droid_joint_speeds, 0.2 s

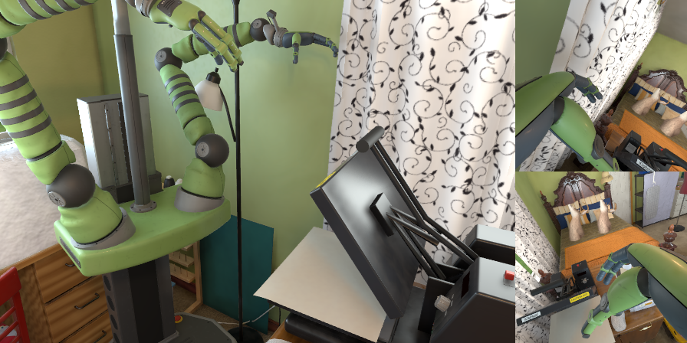R joints -28 -4 10 93 -25 51 69, 499 -32 658, 17 66 -73, 97 -26 -1, 74, tips 15 -5 146, 23 83 144, 6 84 144. L joints 19 -53 -11 119 4 33 31, 301 480 633, 82 -31 -49, -45 -88 -19, 118, tips 15 27 141, 23 -110 144, 6 -110 144. Torso joints 524. Camera 1090 -486 716, -69 63 -36, 67 74 0

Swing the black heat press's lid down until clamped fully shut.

[-0.25, 0.65, 0.25, -0.47, -0.83, 0.36, 0.24, 0.39, 0.000, -0.011, -0.015, 0.002, 0.024, 0.003, 0.000, 0.008, 0.003, 0.00, 0.00, 0.00, 0.00, 0.00, 0.00, 0.00, 0.00, 0.000, 0.000, 0.000, 0.000, 0.000, 0.000, 0.000, 0.000, 0.000, 0.000]
